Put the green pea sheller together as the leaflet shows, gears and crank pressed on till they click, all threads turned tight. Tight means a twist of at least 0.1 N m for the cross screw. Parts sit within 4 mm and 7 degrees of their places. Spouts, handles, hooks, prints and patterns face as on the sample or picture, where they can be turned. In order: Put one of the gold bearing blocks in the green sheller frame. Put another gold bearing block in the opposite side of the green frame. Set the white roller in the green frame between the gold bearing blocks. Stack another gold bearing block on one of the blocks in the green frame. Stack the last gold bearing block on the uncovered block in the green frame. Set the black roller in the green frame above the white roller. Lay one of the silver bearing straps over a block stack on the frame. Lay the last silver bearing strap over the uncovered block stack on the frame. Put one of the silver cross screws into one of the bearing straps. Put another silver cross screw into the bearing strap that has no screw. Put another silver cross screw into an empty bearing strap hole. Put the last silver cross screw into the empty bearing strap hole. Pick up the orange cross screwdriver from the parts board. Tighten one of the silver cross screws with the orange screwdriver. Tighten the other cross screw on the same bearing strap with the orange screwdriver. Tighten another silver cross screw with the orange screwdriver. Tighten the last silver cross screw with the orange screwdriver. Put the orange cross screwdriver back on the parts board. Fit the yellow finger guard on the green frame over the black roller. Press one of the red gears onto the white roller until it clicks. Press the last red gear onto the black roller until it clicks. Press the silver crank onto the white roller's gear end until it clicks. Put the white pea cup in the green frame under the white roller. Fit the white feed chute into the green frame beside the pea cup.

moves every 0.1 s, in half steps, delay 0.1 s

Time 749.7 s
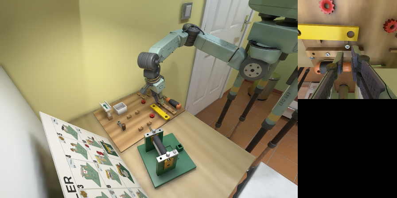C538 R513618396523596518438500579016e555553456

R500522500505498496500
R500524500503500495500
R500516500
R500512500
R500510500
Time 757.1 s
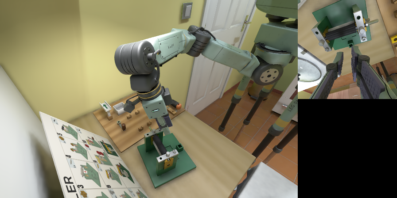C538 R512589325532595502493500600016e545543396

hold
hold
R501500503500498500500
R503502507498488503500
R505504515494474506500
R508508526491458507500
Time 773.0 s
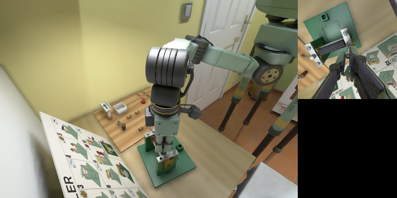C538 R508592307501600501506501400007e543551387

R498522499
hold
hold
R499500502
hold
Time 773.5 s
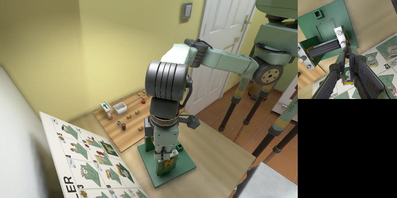C538 R508596306500600500506500400007e543552387

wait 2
R499502502
R499506502
R500510500
R500512500
R500512500
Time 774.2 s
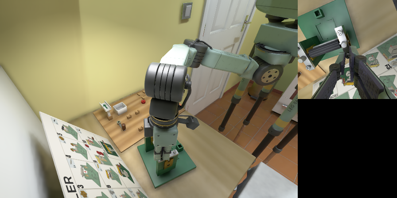C538 R508597306500600500506500400007e542553388

R500512500
R500508500
hold
R500500500
hold
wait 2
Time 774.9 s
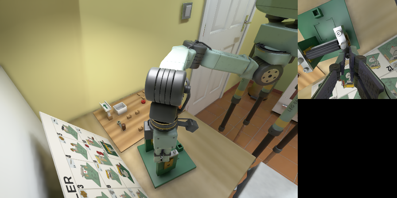C538 R507599306500600500506500400007e542554388

hold
hold
R502500501500500500508
hold
hold
R500500500
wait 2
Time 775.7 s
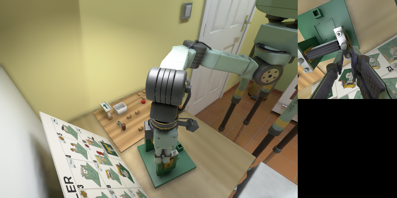C538 R508599307500600500506500400015e542554388

R500500500
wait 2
R500482500
R501462505500500500530
R509458531500508500500
R515466560500518500500
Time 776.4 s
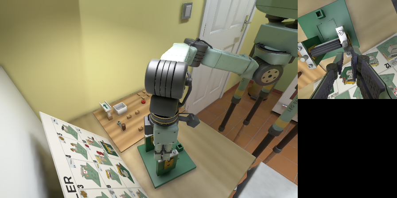C538 R508593309500600500503500400020e543551391

R521486582500524500500
R525504591500528500500
R524514596500530500500
R525514599501530498500
R526514597501528498500
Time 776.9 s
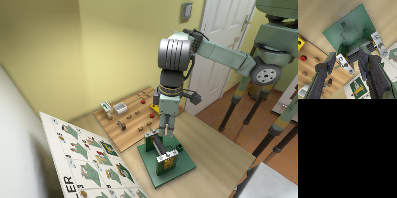C538 R515593334499600500477500403045e546549418

R528514598501528498500
R528514598501530498500
R526514597499530497500
R525514599499530497500
R525514599501530498500
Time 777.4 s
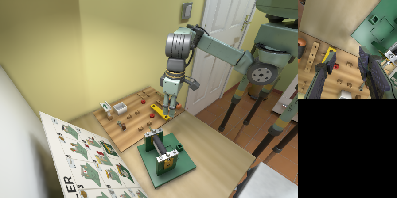C538 R523597364500600499449499414045e557550444

R526514597501530498500
R526514597501528498500
R526514597501528498500
R525516594501528498500
R523526583501526498500
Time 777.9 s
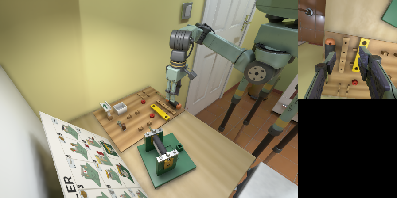C538 R530601390500600499427499431045e575553465

R518538571503522499500
R513548549503514499500
R506550525500506500500
R503548511500502500500
R501540503
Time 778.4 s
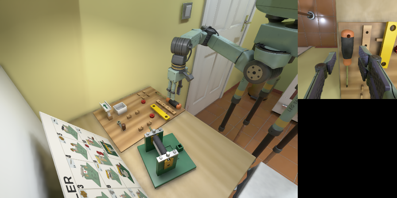C538 R533613399500600500421500438045e585560473

R500522500
R500506500
hold
R500500500
R500502500
R498512499
R498522499500502500500
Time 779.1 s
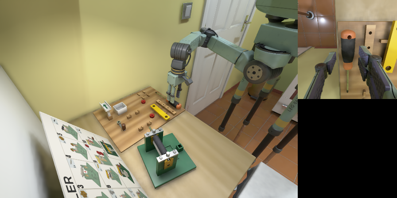C538 R533617400500600500421500438045e584562474

R498528499
R500530500
R500526500
R500522500
R500512500
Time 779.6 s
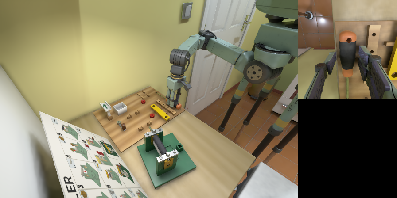C538 R533624399500600500421500439046e584565474

hold
hold
R500500500500500500460
R500500500500500500460
R500500500500500500460
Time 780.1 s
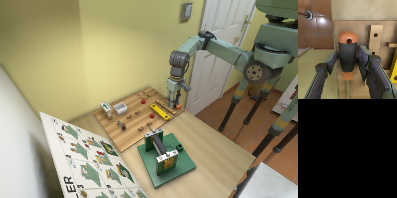C538 R533625399500600500421500439039e584565474

R500500500500500500461
hold
hold
hold
hold
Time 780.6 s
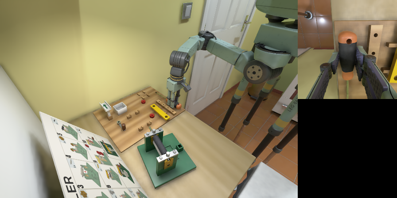C538 R533625399500600500421500439032e584565474

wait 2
R500482500
R499460497
R500436488497500498500
R501424475491502495500
R501424452485504491500
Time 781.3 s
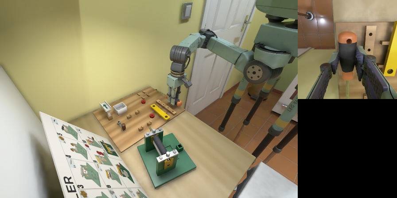C538 R533614398501600498421499439032e583560473

R502434429478506487500
R502448415473506484500
R502460406469506482500
R503466402469508482500
R503468404469508482500
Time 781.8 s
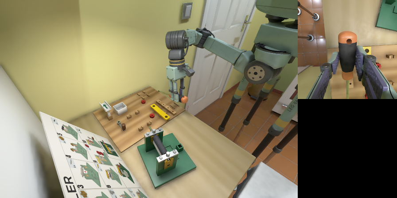C538 R533599376514596475417497444032e571562465

R503466404467508481500
R502466406469508482500e465522470
R502466403469508482500
R503466404468508483500
R503466404468508483500
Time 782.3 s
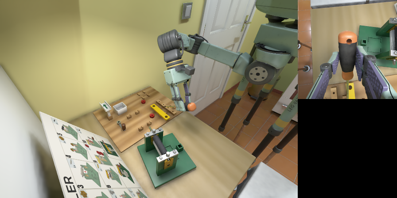C538 R534590349527580447413497451032e560569455

R502466406469508482500
R501466408469508482500
R502468406468508483500
R503482416470508484500
R501498431476506486500
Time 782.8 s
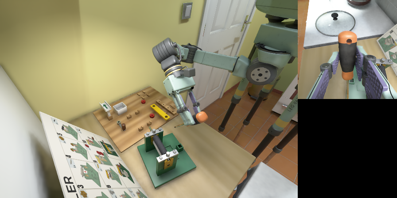C538 R535581323535556425409499458032e552580444

R498518460486504492500e493532484
R499530483494502499500e501522498
R501522498
hold
hold
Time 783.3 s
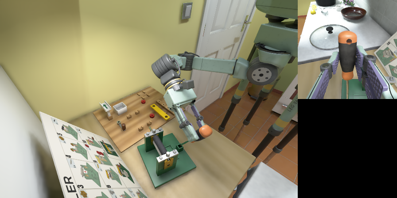C538 R534585316535547419408500460032e551586442

hold
R499502502
R499506502
R498510503
R498510503
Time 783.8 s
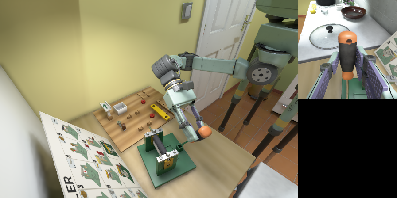C538 R534586316535547419408500460032e552586442

R498510503
R499510502
R501510503
R500510504
R498508503
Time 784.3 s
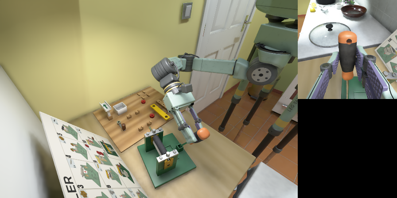C538 R534589317535547419408500460032e552588443

hold
hold
hold
R497496505511500504500
R496492511523500509500
R495490513527500514500
